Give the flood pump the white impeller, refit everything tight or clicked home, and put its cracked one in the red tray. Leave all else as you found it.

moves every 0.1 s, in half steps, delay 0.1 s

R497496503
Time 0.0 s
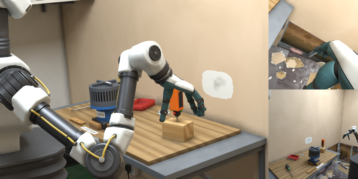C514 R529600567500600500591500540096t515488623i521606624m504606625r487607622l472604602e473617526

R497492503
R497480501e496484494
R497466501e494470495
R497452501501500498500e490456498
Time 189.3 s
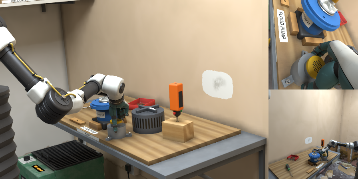C514 R472645692500600500505500600070t515503625i524589625m506589625r490541557l479541552e428595602

R494426513500484500500r500501499l500501499
R494404519500476500500
R492394523500472500500
R491388524500470500500
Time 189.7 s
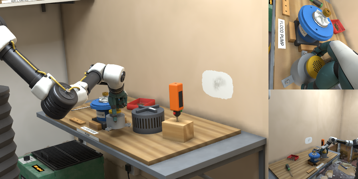C514 R472633694500600500495500600070t515503625i524589625m506589625r490542556l478542551e433590602

R489388524500470500500
R488386525500470500500
R489392528499470502500
R486410540499470502500
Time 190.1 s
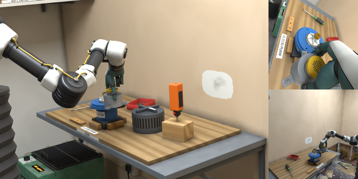C514 R470608699501600500472500596070t515503625i524589625m506589625r490542556l478542551e442582612

R481432557500470500500
R473464580500470500500
R467486597500470500500
R465512601500470500500
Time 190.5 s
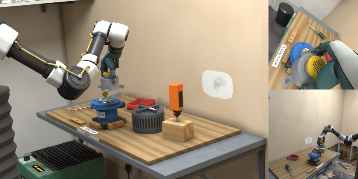C514 R467597709500600500455500589070t515503625i524589625m506589625r490542556l478542551e440583631

R467528593500470500500
R471534573500474500500
R479530550501482498500
R488518525501490498500
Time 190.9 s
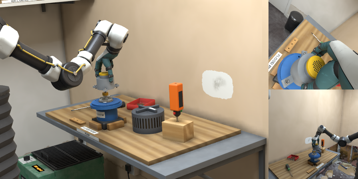C514 R461602728499600500438500578070t515503625i524589625m506589625r490542556l478542551e430581656

hold
hold
hold
R496496500
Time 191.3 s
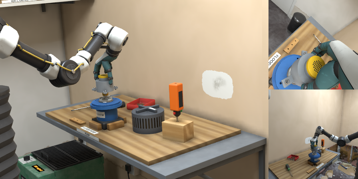C514 R460605732500600500434500575070t515503625i524589625m506589625r490542556l478542551e428580660

hold
hold
R496494498
hold
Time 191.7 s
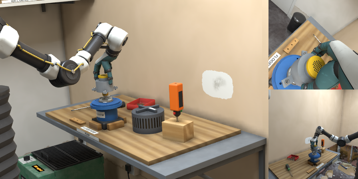C514 R460605732500600500434500575070t515503625i524589625m506589625r490542556l478542551e428580660

Rt502523499i498489500r500501499
R496496498
hold
hold
hold
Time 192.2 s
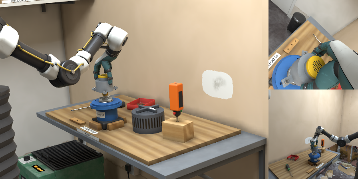C514 R460605732500600500434500575070t516503625i523589625m506588625r490543556l478542551e428580660

R496504500500498500500
R496514500
R497528501
R498536499499500497500
R497536497t500523499
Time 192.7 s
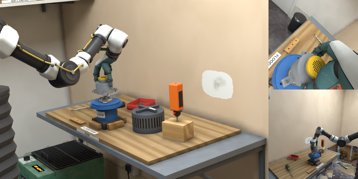C514 R460609732500600500434500575070t516503625i523589625m506588625r490543556l478542551e427581660

R497530497
R496520498
R496512498
R498508499
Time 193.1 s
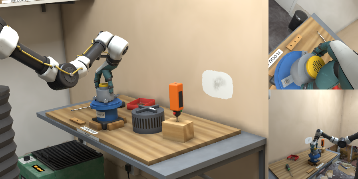C514 R460616732501600499434501575070t516503625i523589625m506588625r490543556l478542551e426583659

R498506499
hold
hold
R496498500t499518500i500491500m501491499
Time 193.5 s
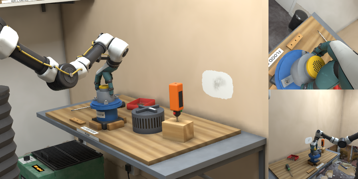C514 R460617732501600499434501575071t515503625i523589625m506588625r490543556l478542551e426583659

Rt500506500i500497500m500497500
Rt500499500i500501500m500501500
Rt500497500i499504500m500503500
Rt500496500i499506500m500506500
Rt500493500i500509500m500510500r500498504l501498502
Rt500494500m500508500r500499503l500499503
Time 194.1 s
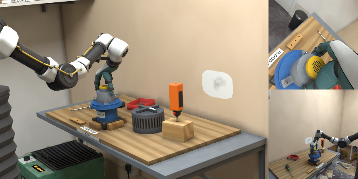C514 R460617732501600499434501575080t516498624i523594626m506593625r490543556l478542551e426583659

Rt500498500m500504500r500498507l501498506
Rr500499504l500499504
hold
Rr500500502l500500502
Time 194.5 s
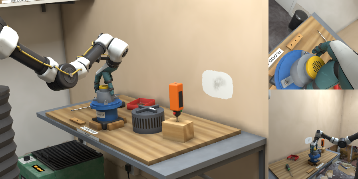C514 R460617732501600499434501575089t516495625i523599625m506599626r490540563l478539557e426583659

Rt499500500
R498494499500498500500r500500502
R498482499r500500502l500500501
R498466499r500500502
R499454497l501500501
R502448495500504500500
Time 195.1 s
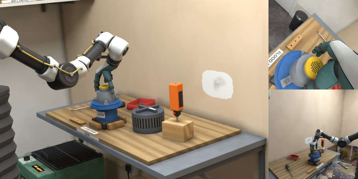C514 R460615732500600499433501574089t515495625i523599625m506599626r490540565l478539559e426582660

R514446484500512500500t500505501i500497501m500498500
R530448472500522500500t500502500i501498500
R550456457500530500500t500506501i500497501m500497500
R563466448500536500500t500501499i500498499
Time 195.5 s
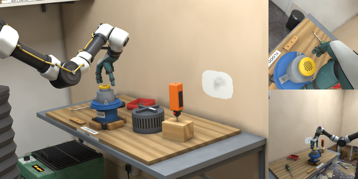C514 R463605729501600499439501579085t515498625i523597626m506597625r490540566l479539559e430581657

R570476444502540501500t500504500i500499500m500497500
R568484443500540500500t500500499i500499499m500498500
R568484443500540500500t500503500i500499500m500497500
R570484444500540500500t500508501i500496501m500494500r500500497l500500498
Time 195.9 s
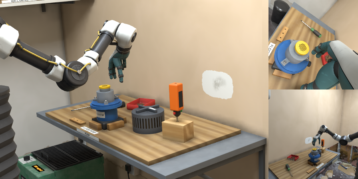C514 R477600719500600500462500592079t515501625i523595626m506594625r490540566l479539559e438580644

R570486442500540500500t500502500i500499500m500499500r499500500l500499500
R571486440501540498500t500498500i500501500r500500501
R570486442501540498500t500501500i500499500m500499500r500500501l500500501
R570486442500540500500t500499500i500497500m500499500r500500501
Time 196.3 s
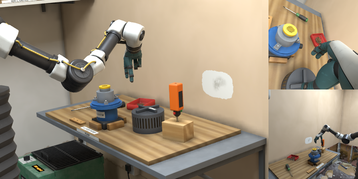C514 R492598707500600500489500599074t515504625i523593626m506592626r490540565l479539559e444577631

R572486443500540500500t500504500i500498500m500497500r500500499
R570486442500540500500t500500499i500498499r500500501
R570486442499540497500i500501500r499500500
R571486440499540497500t500507500i500496500m500494499r500500498l500500498
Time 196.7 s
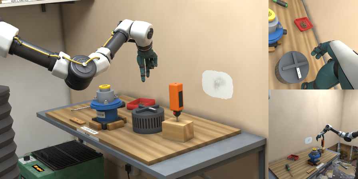C514 R508595694499600500520500598070t515505625i523591625m506589626r490540566l479539559e450571619

R573486441501540498500t500503500i500498500m500498500r500500499l500500501
R570486442500540500500t500509500i500495500m500496500r500500498l500500499
R570486442500542500500t500499500i500501500m500501500r500500501l500500501
R567484445500540500500i500501500
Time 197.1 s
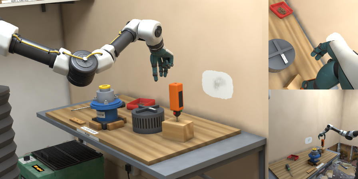C514 R522594684500600500544500590062t515510625i523588626m506586625r490540565l478539559e451567615

R556486453499532497500t500496500i500499500m500501500r500500502
R543490463499524497500
R523492479498514499500
R506494492500506500500
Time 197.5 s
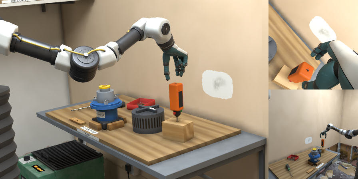C514 R534592674500600500563500578064t515508625i523587626m506587625r490540566l478539559e453564615

R496496500
hold
hold
R496522500t500503500m500498500
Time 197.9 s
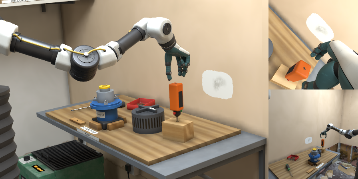C514 R535592673500600500565500576064t515508625i523587626m506587625r490540566l478539559e453564616

R495548502500498500500t500509500i500496500m500495500r500500498l501500499
R495564502t500504500i500498500m500498500r500500499l501500500
R496562500t501514499i500492500m500493499r500500498l501500498
R496562500t500498500i500498500m500499500r500500501l500500501
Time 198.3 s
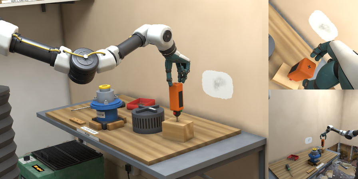C514 R535601674499600500565500576055t515514625i523584626m506583625r490540565l479539559e451568616

R496560500t500498500i501500500
R496550500t499494500i500501500m500501501
R496538498
R496518498
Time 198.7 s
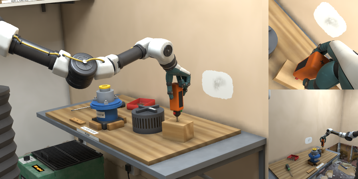C514 R535612674499600500564500576053t515513624i524582626m506582625r490540566l479539560e450571617

hold
hold
Rt500506500i500495500m500494500
hold
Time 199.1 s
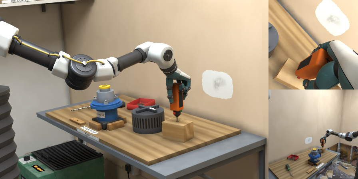C514 R535615674499600500564500576052t515513624i523581626m506580626r490540566l479539560e449572618

Ri500495500m500494500
Rt500504500i500494500m500494500
Rt500504500i500494500m500494500
Ri500494500m500497500
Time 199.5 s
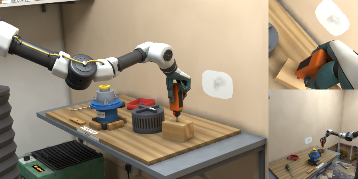C514 R535615674499600500564500576040t515519624i523574626m506574626r490540566l479539560e449572618

Rt500501500i500499500m500498499
Rt501516497i499492498m500492497r500500499l500500499
Rt503532491i499485496m500484494r500500497l501500497
Rt504543484i498479494m499479492
Rt504541484i498480494r500500497
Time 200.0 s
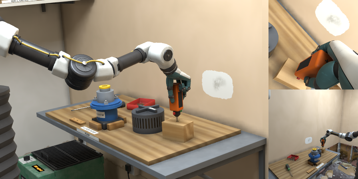C514 R535615674499600500565500576036t515521624i524571625m506571625r490540563l479539557e449572618

Rt504542483i498478493m499478491r500500497l501500498
Ri498478493l501500498
Rr500500497l500500498
Rr500500497l500500498
hold
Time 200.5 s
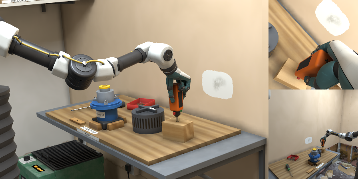C514 R535615674499600500565500576035t515521624i524571625m506571625r490540561l479539555e449572618

R496496500501498498500r500501497l500501498
hold
R496496498
Rt505541483r500501499l500501499
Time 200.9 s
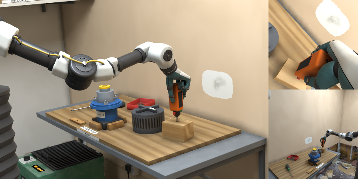C514 R535615674500600500564500577035t515521624i524571625m506571625r490541557l479540552e449572617

hold
hold
R496494498r499501499l500501499
hold
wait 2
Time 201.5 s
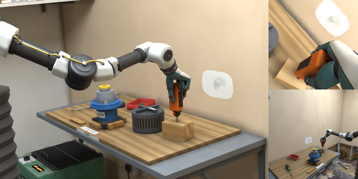C514 R535615674500600500564500577035t515521624i524571625m506571625r490542556l478542551e449572617

R496484498
R496472498
R498452499
R496436498
R496420498
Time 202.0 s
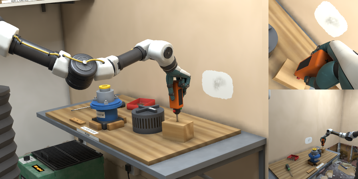C514 R535611674500600500564500577035t515521624i524571625m506571625r490542556l478542551e450570616

R491416500
R473420507499498502500
R451432515499494502500
R427458526497490501500
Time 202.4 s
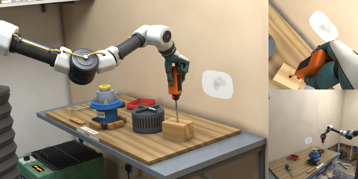C514 R532595675500600500563500578035t515521624i524571625m506571625r490542556l478542551e452565612

R408486533497486501500
R396508536499484502500
R393518537498484504500
R395522538498484504500
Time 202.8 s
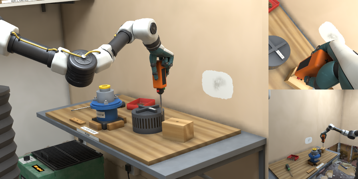C514 R515594681499600499556502583035t515521624i524571625m506571625r490542556l478542551e451567603

R396524541498484504500
R399524540499486502500
R396524541499486502500
R394524540498484504500
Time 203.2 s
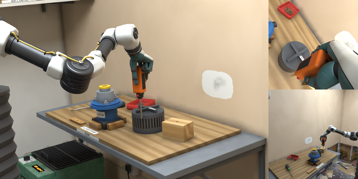C514 R497598688498600497548503588035t515521624i524571625m506571625r490542556l478542551e448572601

R397522539498484504500
R396522541499484502500
R398522541499484502500
R396522541499484502500
